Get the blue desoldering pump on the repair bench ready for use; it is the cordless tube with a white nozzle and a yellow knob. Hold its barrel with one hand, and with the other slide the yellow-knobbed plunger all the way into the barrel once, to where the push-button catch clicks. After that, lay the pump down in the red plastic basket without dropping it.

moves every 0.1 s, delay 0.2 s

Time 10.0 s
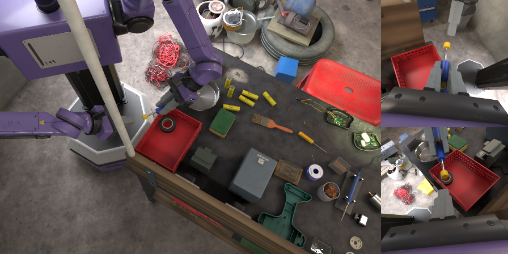C567 R467737352567566533544500410000e348683331 L488734362433567467456500590018e483634417

hold
hold
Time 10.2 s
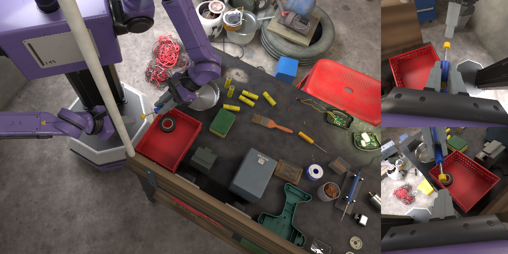C567 R468737352568566533544500410000e348684331 L487734362433567467456500590018e483634417

R506499503
R513499505e513495501
R518499508e521493502
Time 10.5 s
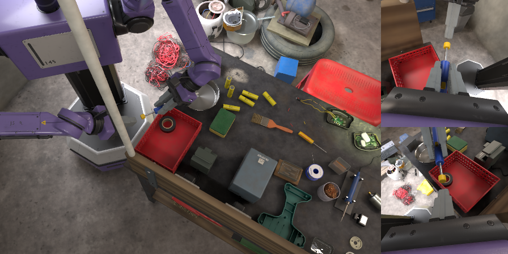C567 R468737352568566533544500410000e348684331 L487734362433567467456500590018e483634417

R520499509e521494502
R520499509
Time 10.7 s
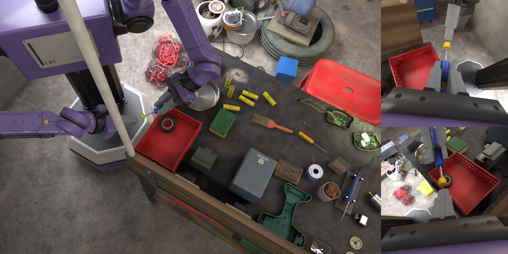C567 R470737353568566533544500410000e350683331 L487734362433567467456500590018e483634417

R519499509
R518499509
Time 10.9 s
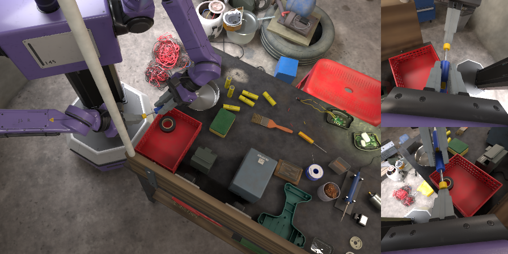C567 R473737355567566533544500410000e353682332 L487734362433567467456500590018e483634417

R517499508
R515499508 L498500499500500500500
